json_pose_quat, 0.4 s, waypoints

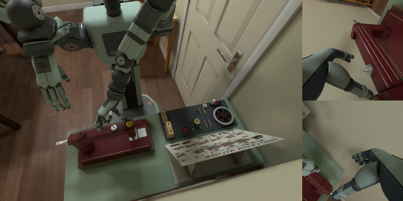R 437 -186 478, 0 0 -100, 100 0 0, 81, tips 13 -10 103, 18 89 104, 3 90 105, -11 90 102. L 463 -104 256, 55 10 -83, -26 96 -5, 81, tips 13 10 103, 20 -86 105, 5 -86 105, -8 -34 55. Base. Camera 750 -7 849, -52 13 -85, 24 97 0
{"right": {"position": [0.437, -0.186, 0.478], "rotation": [0.001, -0.707, -0.707, 0.000], "gripper": 0.081, "thumb": [0.013, -0.010, 0.103], "index": [0.018, 0.089, 0.104], "middle": [0.003, 0.090, 0.105], "ring": [-0.011, 0.090, 0.102]}, "left": {"position": [0.463, -0.104, 0.256], "rotation": [0.292, -0.134, 0.947, 0.012], "gripper": 0.081, "thumb": [0.013, 0.010, 0.103], "index": [0.020, -0.086, 0.105], "middle": [0.005, -0.086, 0.105], "ring": [-0.008, -0.034, 0.055]}, "base": [0.000, 0.000, 0.000]}

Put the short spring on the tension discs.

{"right": {"position": [0.438, -0.186, 0.478], "rotation": [0.000, -0.707, -0.707, 0.001]}, "left": {"position": [0.460, -0.086, 0.281], "rotation": [0.288, -0.139, 0.947, 0.012], "gripper": 0.067, "thumb": [0.013, 0.001, 0.104], "index": [0.020, -0.077, 0.105], "middle": [0.005, -0.077, 0.105]}}
